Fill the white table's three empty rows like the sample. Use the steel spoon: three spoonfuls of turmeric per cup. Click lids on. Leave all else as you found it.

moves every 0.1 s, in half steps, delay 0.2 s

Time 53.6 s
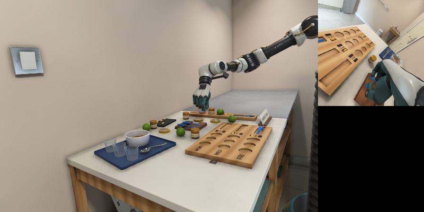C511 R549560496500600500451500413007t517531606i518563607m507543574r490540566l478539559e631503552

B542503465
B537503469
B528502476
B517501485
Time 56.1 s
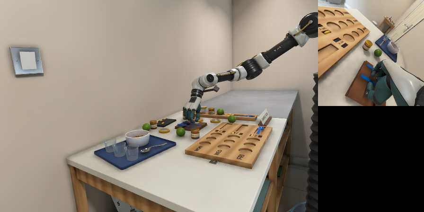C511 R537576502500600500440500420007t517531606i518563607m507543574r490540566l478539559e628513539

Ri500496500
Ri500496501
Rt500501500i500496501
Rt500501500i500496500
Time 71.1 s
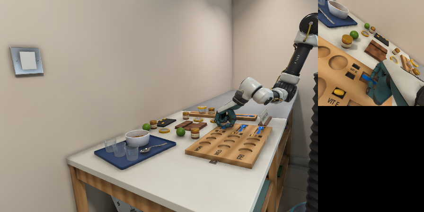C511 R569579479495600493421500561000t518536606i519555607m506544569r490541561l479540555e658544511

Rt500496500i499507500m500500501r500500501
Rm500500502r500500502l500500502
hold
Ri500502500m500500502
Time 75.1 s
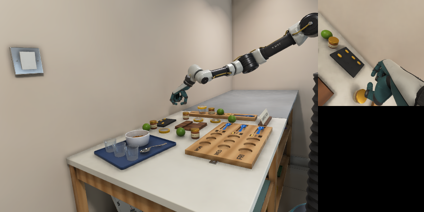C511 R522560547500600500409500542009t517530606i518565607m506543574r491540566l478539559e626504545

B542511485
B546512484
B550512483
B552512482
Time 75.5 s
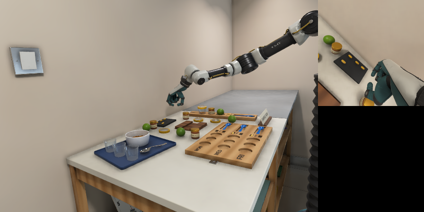C511 R516560540500600500411500545009t517530606i518565607m506543574r491540566l478539559e621504536

B552513482
B552513482
B551513482
B549512483
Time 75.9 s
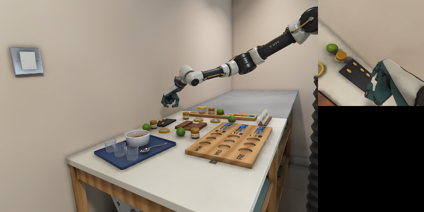C511 R507560532500600500413500549009t517530606i518565607m506543574r491540566l478539559e612504523

B546511484
B541510486
B536509488
B530508490
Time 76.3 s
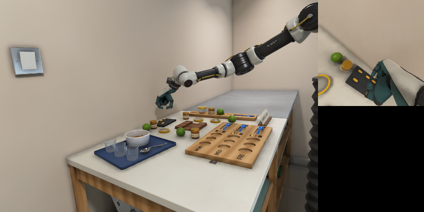C511 R499560524500600500416500553009t517530606i518565607m506543574r491540566l478539559e603504510

B523506492
B514503495
B507501497
hold
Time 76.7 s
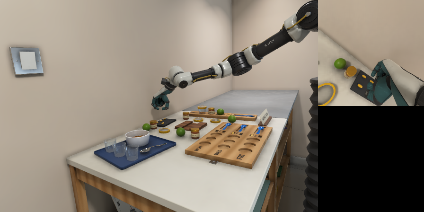C511 R494560520500600500417500556009t517530606i518565607m506543574r491540566l478539559e597504503

hold
hold
hold
hold
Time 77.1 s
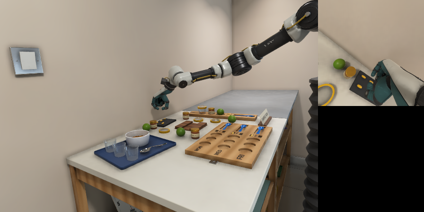C511 R494560521500600500417500556009t517530606i518565607m506543574r491540566l478539559e597504502

hold
hold
hold
R506520500
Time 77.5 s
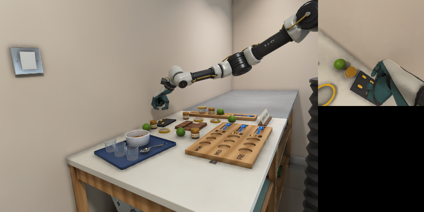C511 R494560521500600500417500556009t517530606i518565607m506543574r491540566l478539559e596504502

R508544500
R508566500
R506568500
R503558497
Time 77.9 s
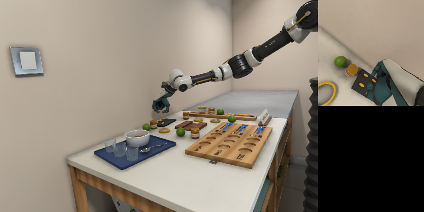C511 R495566521500600500417500556009t517530606i518565607m506543574r491540566l478539559e596507500

R503538497
R503516497
hold
R504496498
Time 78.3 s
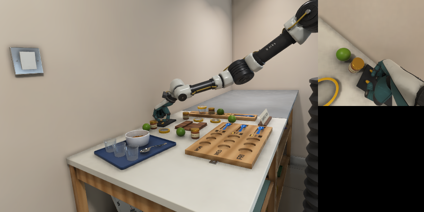C511 R495578521500600500417500556009t517530606i518565607m506543574r491540566l478539559e594513492

hold
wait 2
R507506498500496500500
R510514498500492500500t500504500i500495500
R510512498
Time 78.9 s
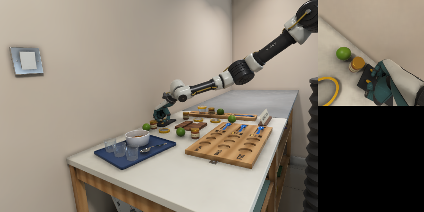C511 R495578521500600500417500556009t517530606i518565607m506543574r491540566l478539559e594514491

Ri500496501
Rt500502501i500496501
Ri500496500
Rt500502500i501495500
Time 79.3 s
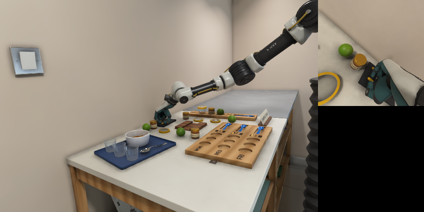C511 R496580521500600500415500553003t517534606i518560608m506543574r491540566l478539559e595514491

Rt500503500i501495500
Rt500499499i500499500
R504498498t500501498i500498498m500500499r499500499l501500499
Rt501503498m500500497r499500497l501500497
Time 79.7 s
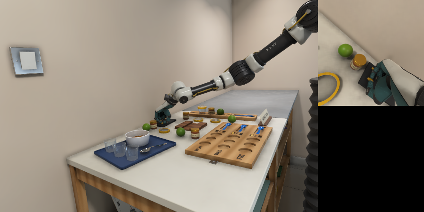C511 R496580521500600500415500553000t517535607i519556608m506543574r491540566l478539559e595514491

R504496498t501504498i501497499
R504486498m500500497r500500497
R504474496m500500497r500500497l500500498
R509452484t500503499m500500497l500500498
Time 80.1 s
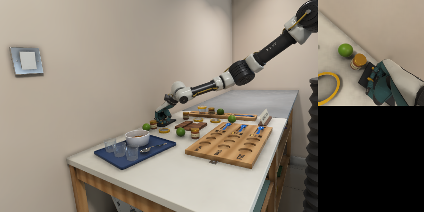C511 R496580521500600500415500553000t518535606i519556607m506543571r490540563l479539557e595514491

R520438467500502500500i500496498m500500497r500500497l501501498
R536440441500504500500
R551452416500504500500m500500497r500501498l500501498
R559468402500504500500
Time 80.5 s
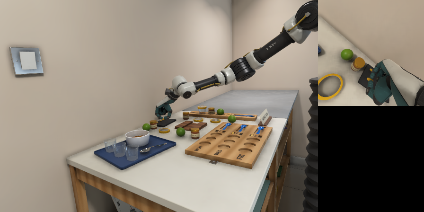C511 R499570515500600500416500554000t518536606i519555608m506544567r490540560l479540554e601508503

R558480399499504499500
R560490397499506499500m500501499r500501499l500501499
R560494400499506499500
R566496403
